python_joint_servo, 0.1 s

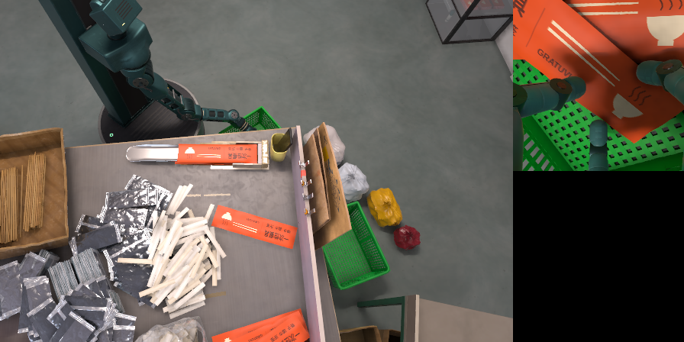R joints -50 18 49 111 37 88, 459 303 48, 33 5 -94, -93 -15 -33, 56, tips 0 -22 148, 40 23 153, -35 20 153. Torso joints 55. Camera 961 -468 1862, -20 33 -92, 79 61 5
arm.servo_j([-0.869, 0.320, 0.851, 1.940, 0.649, 1.533])
arm.gripper.move(0.056)
arm.move_thumb(0.000, -0.022, 0.148)
arm.move_index(0.040, 0.023, 0.153)
arm.move_middle(-0.035, 0.020, 0.153)
torso.move(0.055)

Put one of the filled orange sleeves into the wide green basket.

arm.servo_j([-0.870, 0.336, 0.794, 1.891, 0.635, 1.597])
arm.gripper.move(0.041)
arm.move_thumb(0.000, -0.020, 0.147)
arm.move_index(0.018, 0.010, 0.146)
arm.move_middle(-0.015, 0.008, 0.146)
